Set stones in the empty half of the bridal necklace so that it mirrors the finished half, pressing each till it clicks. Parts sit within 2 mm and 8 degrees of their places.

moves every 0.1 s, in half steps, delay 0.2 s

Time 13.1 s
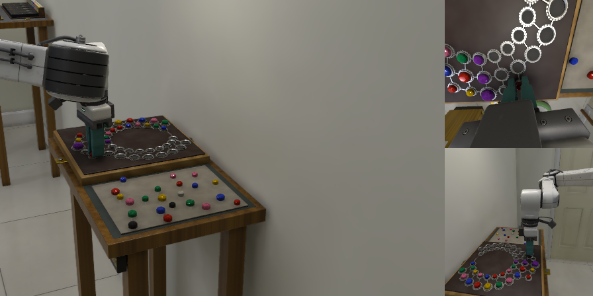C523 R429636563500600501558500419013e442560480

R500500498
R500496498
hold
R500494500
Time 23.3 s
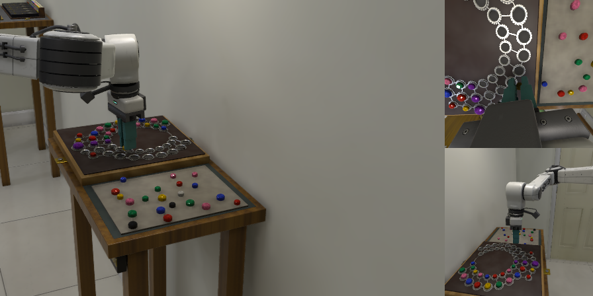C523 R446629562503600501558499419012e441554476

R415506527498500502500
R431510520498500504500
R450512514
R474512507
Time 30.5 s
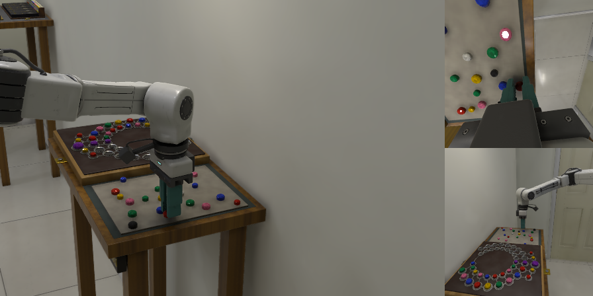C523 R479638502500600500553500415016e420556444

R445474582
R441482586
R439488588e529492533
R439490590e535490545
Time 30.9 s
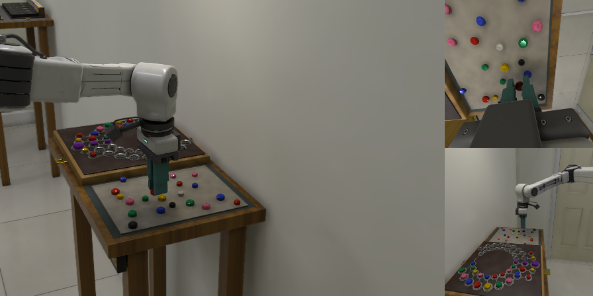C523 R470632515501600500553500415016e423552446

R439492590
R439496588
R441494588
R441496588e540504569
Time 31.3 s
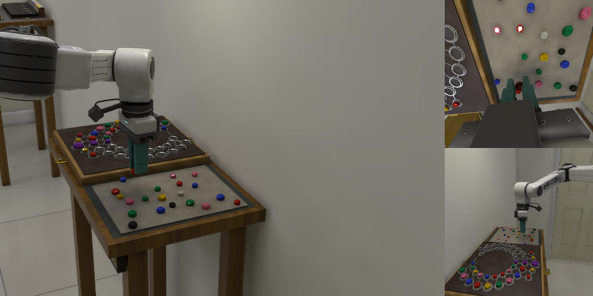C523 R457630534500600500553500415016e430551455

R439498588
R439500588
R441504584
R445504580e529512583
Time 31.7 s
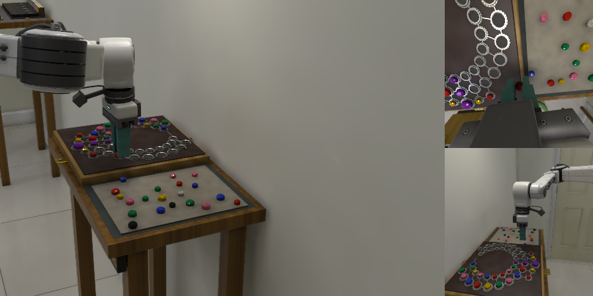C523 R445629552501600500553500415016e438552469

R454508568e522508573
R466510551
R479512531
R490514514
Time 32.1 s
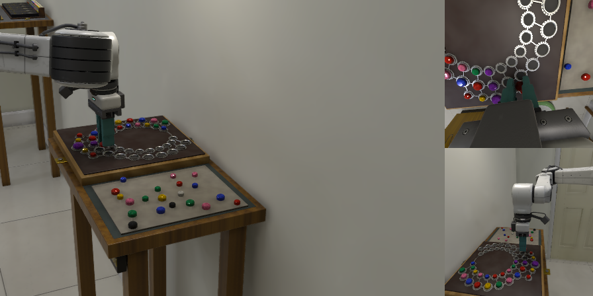C523 R433630569501600500553500415016e444555485

R498510504
hold
hold
hold
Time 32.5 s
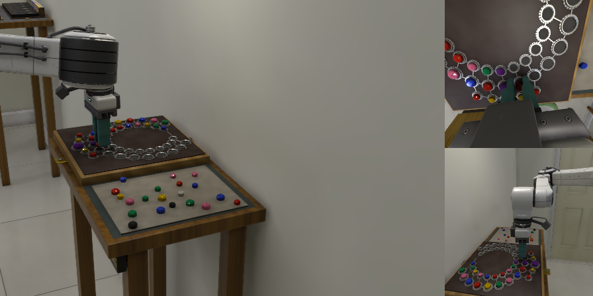C523 R431633573500600500553500415016e445558490

R498504498
R498510498
R498516500
R500520500
R500524500
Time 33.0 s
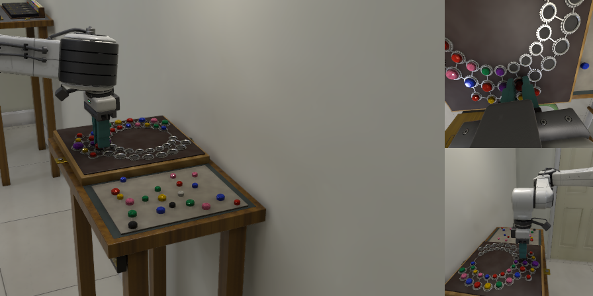C523 R430634573500600500553500415016e445558490

R498528498
R500516498
R498502498
R498498498
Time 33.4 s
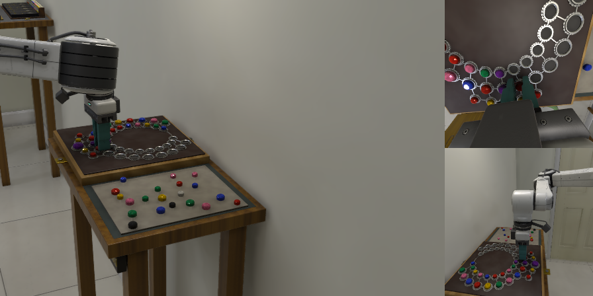C523 R430635573500600500553500415016e445560490

R498496500
hold
hold
R500496498500500502510
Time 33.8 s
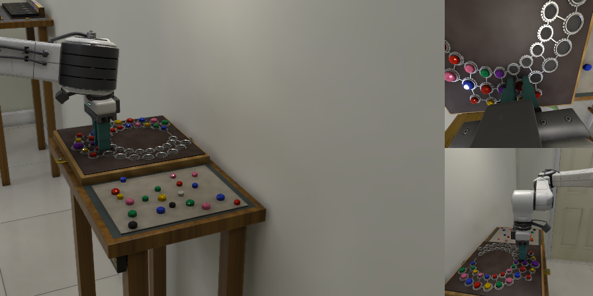C523 R430635573501600500553500415016e445560490

R500498500500500500505
hold
R500500500
hold
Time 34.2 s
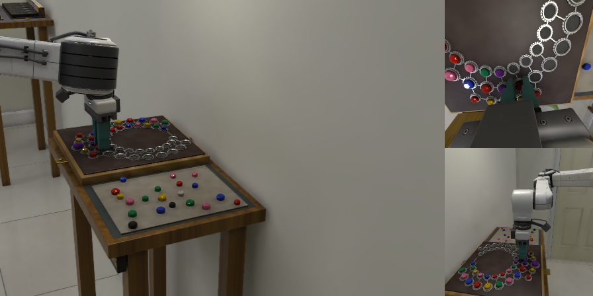C523 R430635573500600500552500415016e445560490

hold
R500494500
R500484500e502482500
R508478490
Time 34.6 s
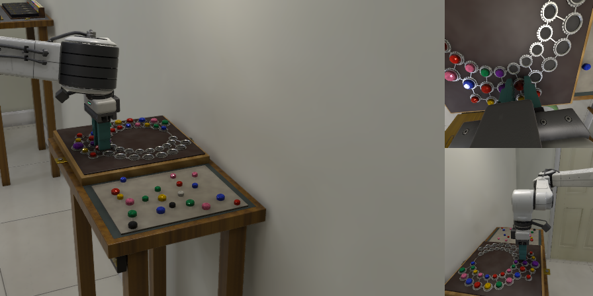C523 R430635573500600500553500415021e445559490

R521478469500498500500
R536482445500498502504
R552488426500496500500
R559494414500494500500e469480419
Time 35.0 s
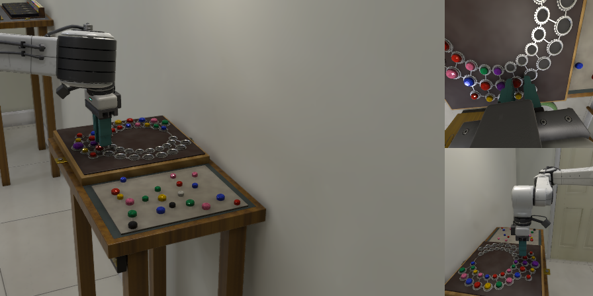C523 R432631570500600500553500415021e444556487

R563498410500494500500
R563500408500496500500
R563504410500496500500
R563502410498494500500
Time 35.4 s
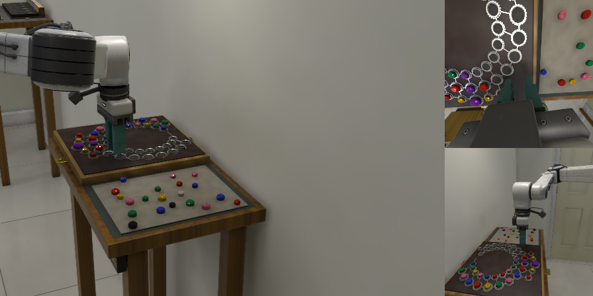C523 R444629554500600500556500417025e438552470

R563504410498494500500e462492443
R563508408500496498500e462492449
R563510410500496498500
R561512414500494500500
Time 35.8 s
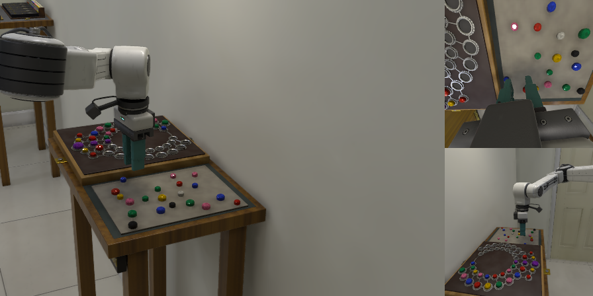C523 R457631535500600500559500419025e430552456

R555520420500494500500
R546524432498496500500
R532526453498496500500e492508490
R519526473
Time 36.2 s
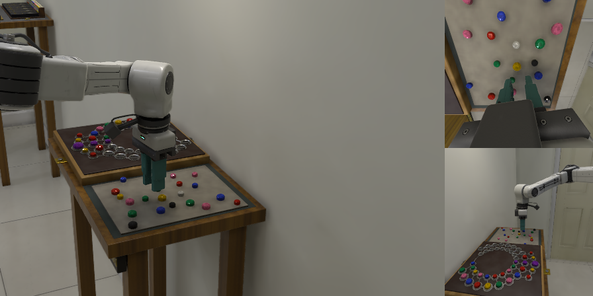C523 R470633517500600501562501422025e424553447

R508518490
R502510498500500498500
hold
hold
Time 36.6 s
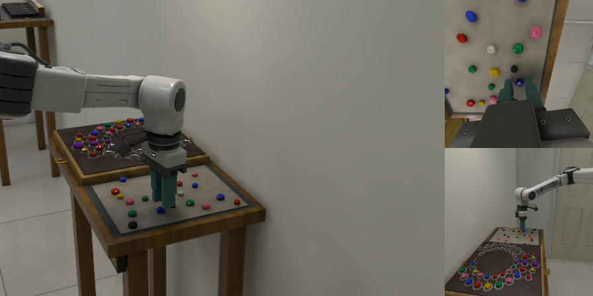C523 R475638510499600500563500423025e423555446

hold
R500506500
R500512500
R500512500
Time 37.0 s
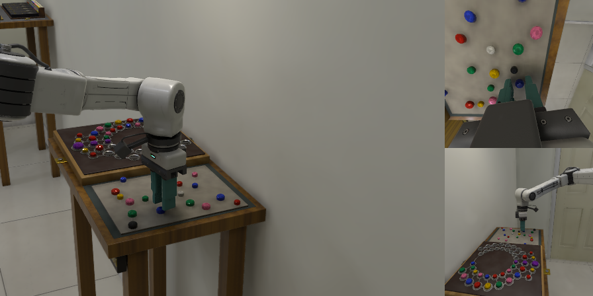C523 R475639510500600500564500423025e423556446

R498508500
hold
hold
hold
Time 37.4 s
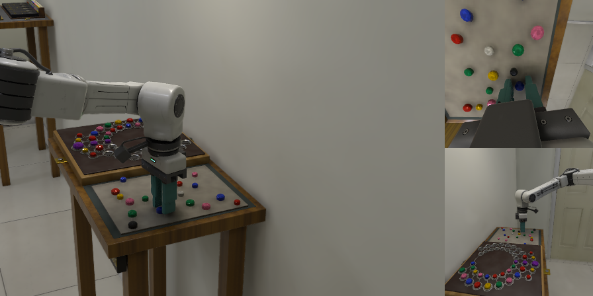C523 R475641510500600500564500423025e423557446

R500500500500500500475
hold
hold
hold
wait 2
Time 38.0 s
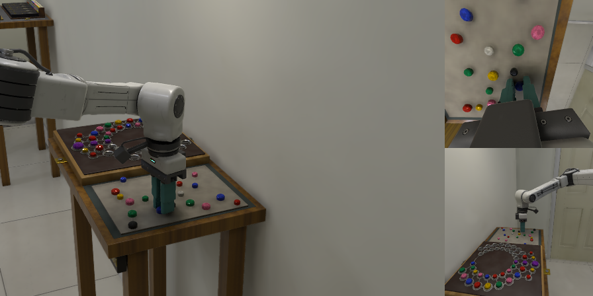C523 R475642510500600500563500423018e423557446

R500492500
R500482500
R494470506
R487464520
R473464543
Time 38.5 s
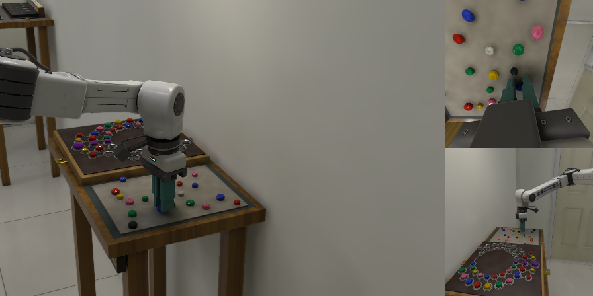C523 R475640510500600500564500423017e423556446

R458470565e517478519
R449476578e525482531
R447482582e527490533
R445488582e529496539
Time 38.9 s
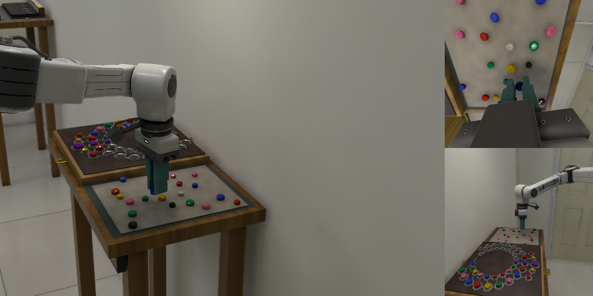C523 R470633518500600500564500423017e424552448

R445490584
R445492584
R447492584
R445496584e536504563
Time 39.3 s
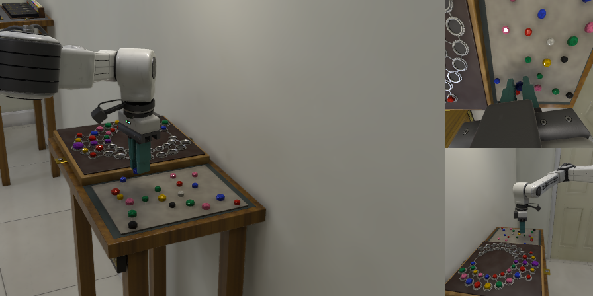C523 R458630535500600500563499423017e430551456

R445500584e536504571
R447502580e532508569
R450504574e528514567
R458508563e524510559
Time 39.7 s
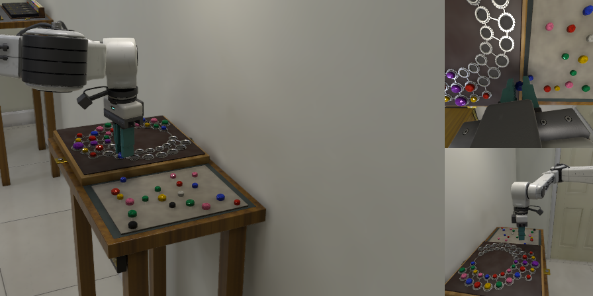C523 R445629555500600500563499423017e440552473

R468510549e518510547
R481514531
R492514512
R500506502
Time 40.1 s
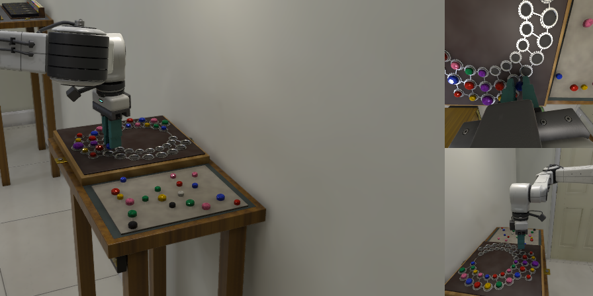C523 R438631566500600500564500423017e443554482

hold
hold
hold
R498506500
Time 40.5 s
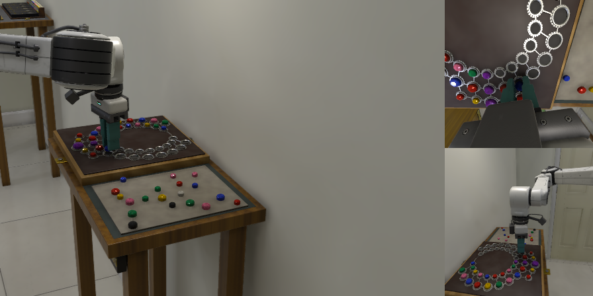C523 R437633568500600500563500423017e444556484

R498512502
R500518502
R500520500
R500524500
R500530500
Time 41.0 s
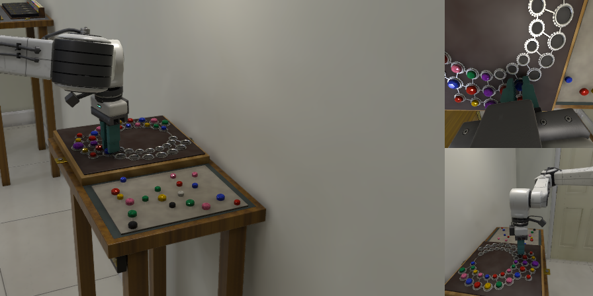C523 R437635568500600500563500423017e444558484

R500518500
R500502500
R500498500
R500496500
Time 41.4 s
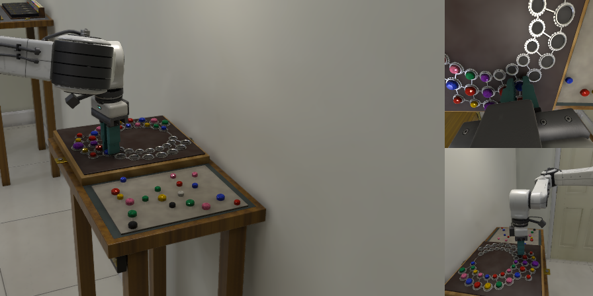C523 R437635568500600500564500423017e444558485

hold
hold
R500496500500500500510
R500496500500500500504
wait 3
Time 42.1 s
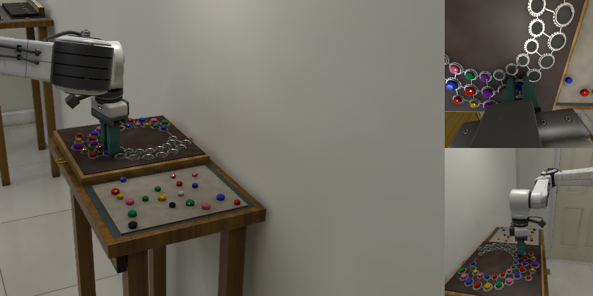C523 R437635568500600500564500423017e444558484

hold
R498494500
R498484500
R508478492
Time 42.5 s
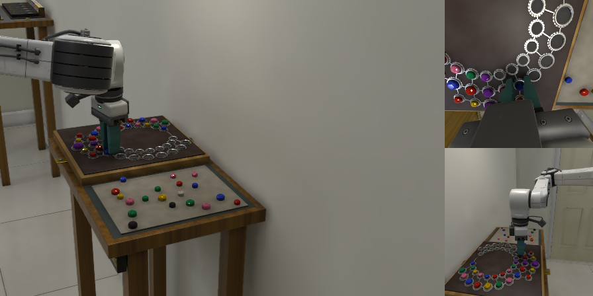C523 R437635568500600500564500423021e444558484

R523478475500504500500e491476474
R541482457500508500500e487478456
R556488440500510502500e478484443
R568494432500510500500e476490439
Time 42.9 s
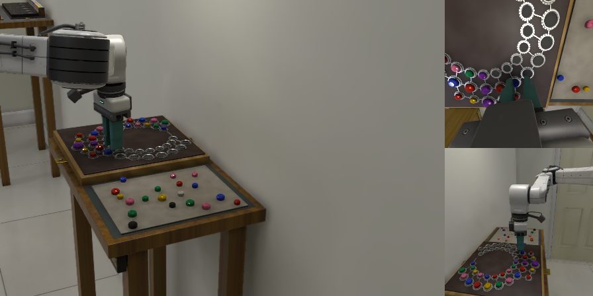C523 R440631565501600500562500422021e443555482

R570504428500510500500e474498441
R572502428500512500500e474494445
R570512426500512500500
R568514430500510500500
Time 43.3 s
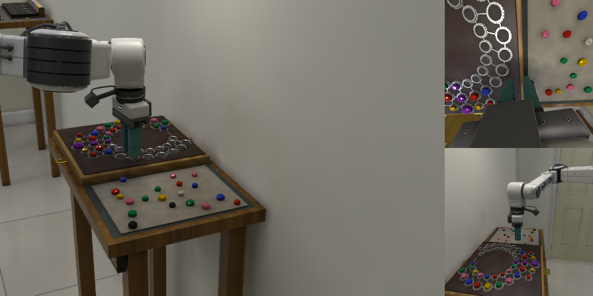C523 R456630549500600500555500416021e437552467

R562520436500510500500
R548528448498510500500
R533532465498508498500e494512488
R519528481500506498500
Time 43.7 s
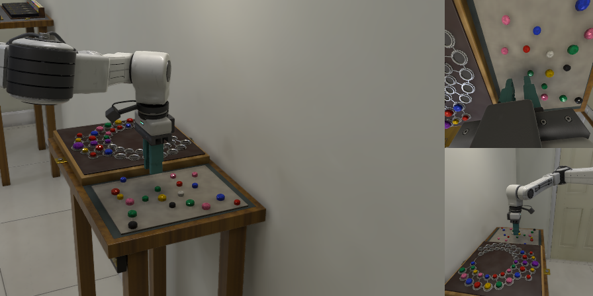C523 R468634537499600500549501413021e433554461

R508518492
R502510498
hold
hold
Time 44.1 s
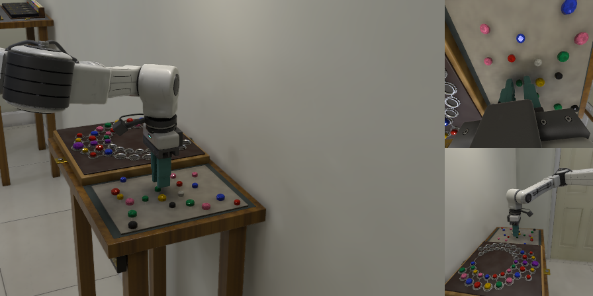C523 R471639533500600500546500411021e433557459

hold
R498506502
R498512502
R498512500
R500508500
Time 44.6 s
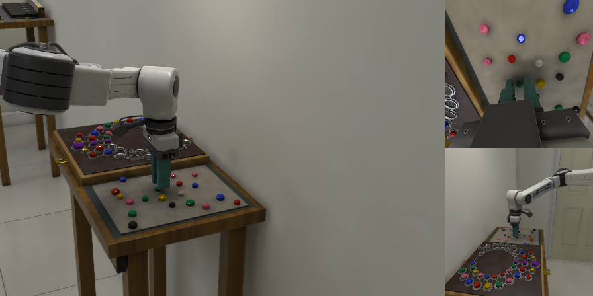C523 R471640533500600500546500411021e433558459

hold
hold
R500498500500500500480
hold
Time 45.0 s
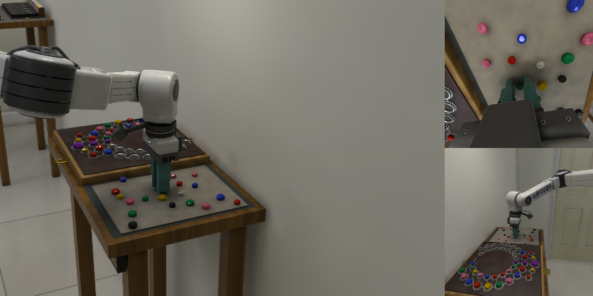C523 R471642533500600500546500411021e433559460

hold
hold
hold
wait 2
R500488500
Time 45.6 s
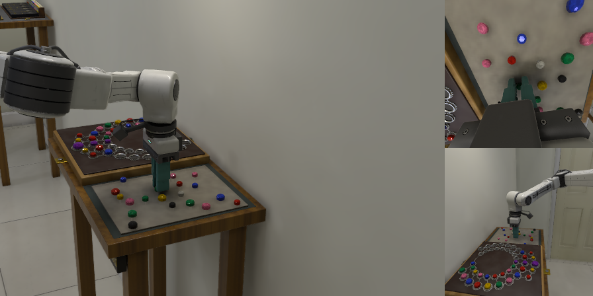C523 R471641533500600500546500411013e433559460

R498476502500502500500
R486464514500508500500
R473460533500514500500
R456462559500520500500e517476529
R443470578500522502500e526478547
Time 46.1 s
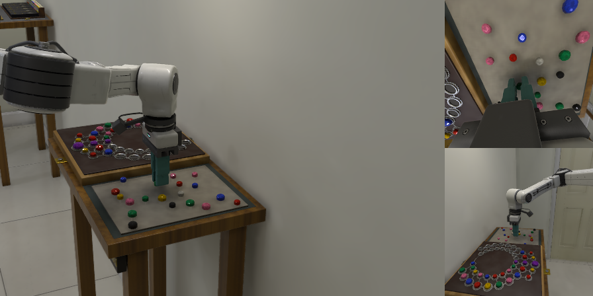C523 R470637534500600500544500410013e433557460

R435478588500524500500
R431484590500524500500
R431490592500524500500
R433494592500524502500e531504579
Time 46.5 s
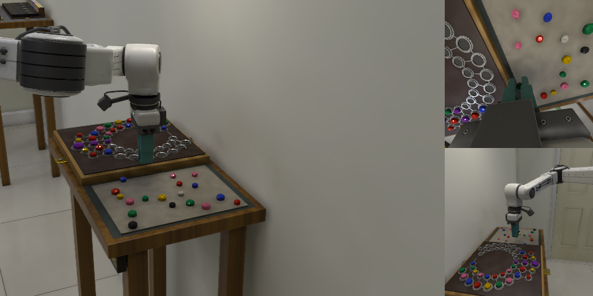C523 R459631549500600500530500405013e437553468

R435500586500526502500
R443504578500526500500
R454514562502522500500
R467512543502518500500
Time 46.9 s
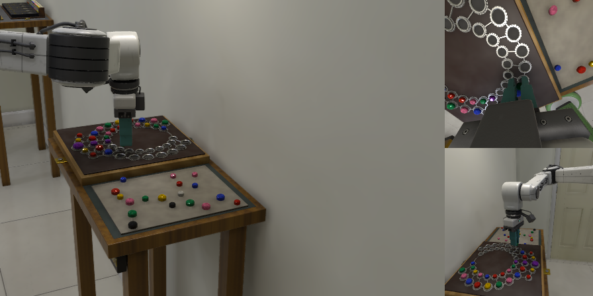C523 R445629568500600499512499401013e443554484

R483514521
R494512506500504500500
R500506500e502494504
Re502492504
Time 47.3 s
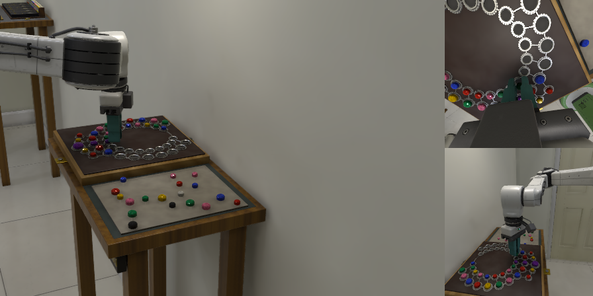C523 R438632578500600500499500400013e446559493

hold
hold
R500500500
R500504500
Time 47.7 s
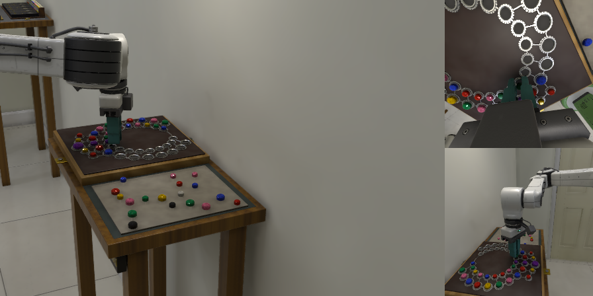C523 R438633578500600500499500400013e446558494

R500508500
R500512500
R500518500
R500522500
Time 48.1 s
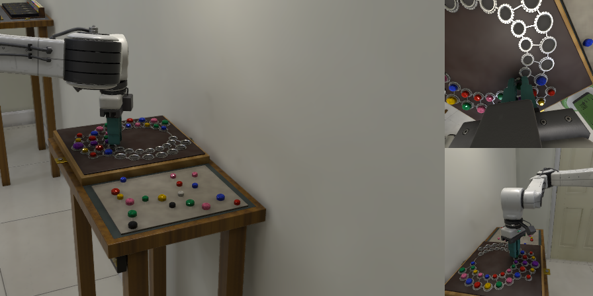C523 R438634578500600500499500400013e446559494

R500528500
R500524500
R500508500
R500500498
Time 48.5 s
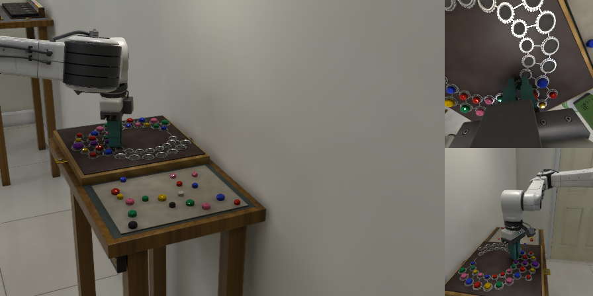C523 R438635578500600500499500400013e446560494

R500496500
hold
R500496500
hold
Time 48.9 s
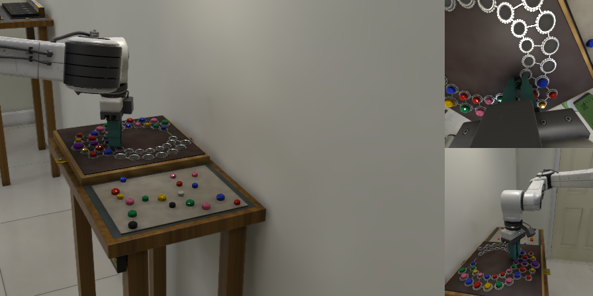C523 R438635578500600500499500400013e446560494

hold
R500496500500500500510
R500498500500500500505
hold
hold
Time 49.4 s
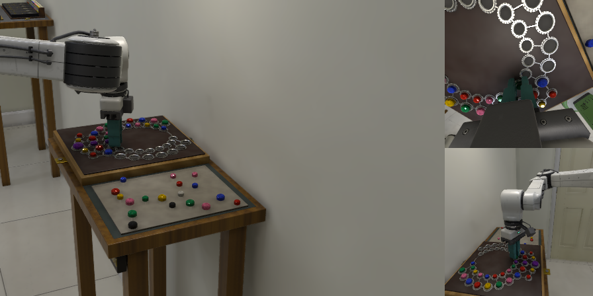C523 R438635578500600500499500400015e446560494

R500494498
R500484498
R504478488500498500500
R509478468500494500500e493478466
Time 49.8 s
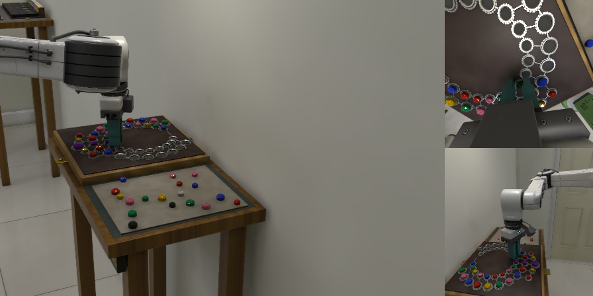C523 R438634578500600500499500400018e446560493

R518482439500490500508e486474442
R527488417500486500500
R533494403500486500500
R533498397500486500500
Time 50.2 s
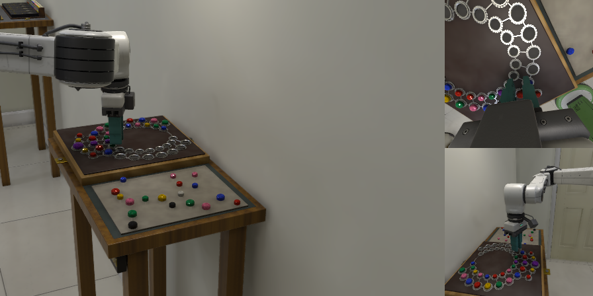C523 R441630569500600500504500400018e444556487

R533502395500484500500e457488409
R535504397498484500500e455486415
R533508397498486500500e451490420
R533510397500486500500e447494424
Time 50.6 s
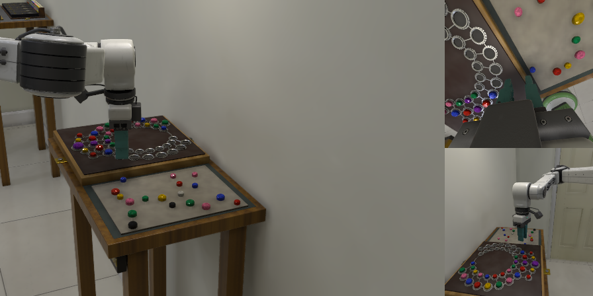C523 R448630548500600500516500401026e437554466

R531514401500486500500e448496430
R531518409500484500500e454498443
R524526427500486500500
R516530449500488500500
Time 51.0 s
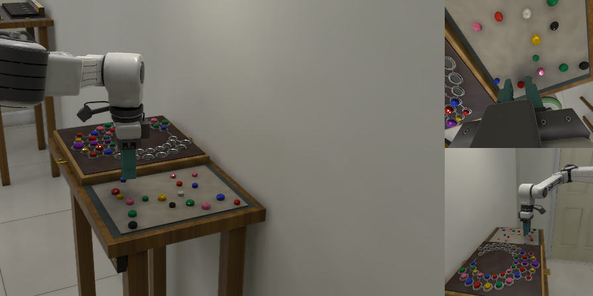C523 R455632527500600500526500403026e426552450

R509528472498492500500
R506518488
R500510498
hold
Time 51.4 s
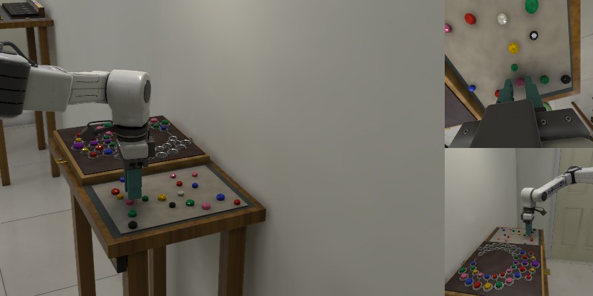C523 R458638517500600500533500406026e420554444

R500500500
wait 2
R500506500
R500512500
R500514500
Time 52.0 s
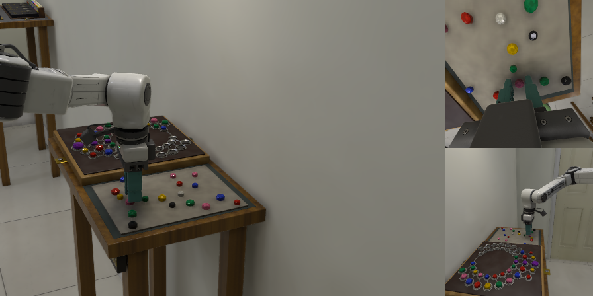C523 R458639517500600500533500406026e421555444

R500508500
hold
hold
R498500500500500500474
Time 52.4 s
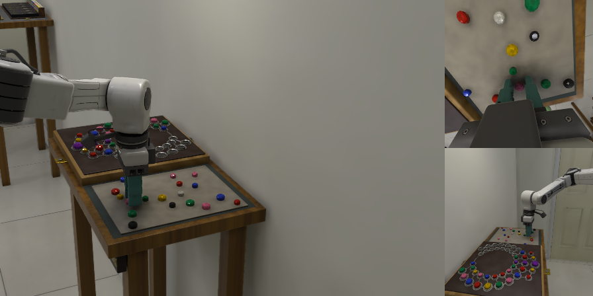C523 R458641517500600500533500406026e421557444

hold
R500500500
hold
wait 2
R500498500
